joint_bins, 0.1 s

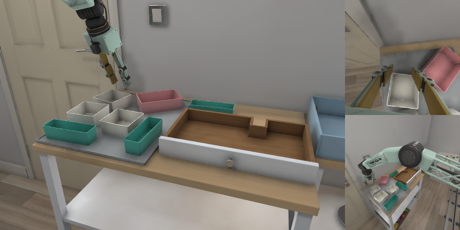R joints -12 68 48 -12 47 35, 1181 190 110, 33 -9 -94, -28 -96 0, 71. Torso joints 186. Base. Camera 147 -441 493, 85 31 -43, 34 -94 -1

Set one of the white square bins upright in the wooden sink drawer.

129 125 133 134 132 122 103 128 128 128 128
